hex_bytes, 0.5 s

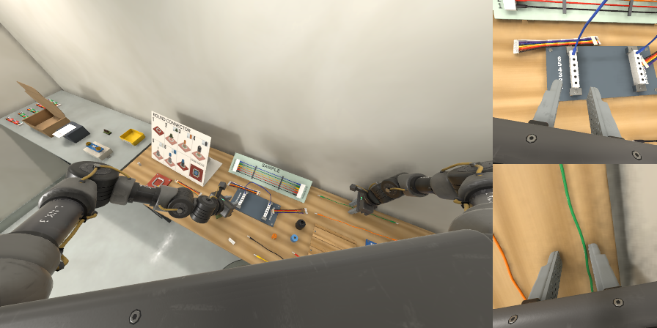R 543 816 320, -13 99 6, 42 0 91, 35. L -63 714 316, 42 77 49, 76 0 -65, 33. Base. Camera 830, 0 80 59, 100 0 0

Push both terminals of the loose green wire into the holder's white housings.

8018018047F8801801FFF800800800800800800B3B800800800
